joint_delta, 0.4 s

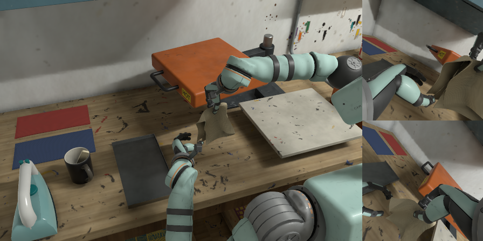R joints 131 9 -80 62 -127 96 -134, 509 201 218, 0 0 -100, 99 14 0, 4, tips 12 27 104, 18 42 106, 4 43 105. L joints 8 38 15 133 65 -58 97, 495 264 120, 49 -83 -26, -86 -51 0, 37, tips 13 -14 105, 18 -64 106, 3 -63 105. Torso joints 183. Camera -271 556 832, 75 -24 -61, -32 -95 -1

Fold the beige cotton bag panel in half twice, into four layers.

R500500500500500500500497t501502500i500499500m500499500 L516490483492481496505492t500496500i500504500m500503500
